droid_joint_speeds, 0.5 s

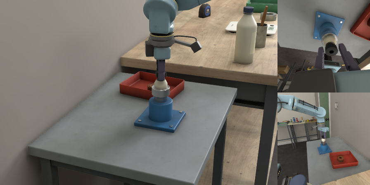R joints -16 36 10 76 -30 81 -23, 602 216 150, 0 -1 -100, 44 -90 1, 37. Torso joints 458. Camera 262 1191 555, 35 -84 -41, -92 -38 -1

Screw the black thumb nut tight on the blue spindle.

[0.31, -0.02, 0.44, 0.13, -0.25, -0.02, -1.88, 0.49, 0.000]
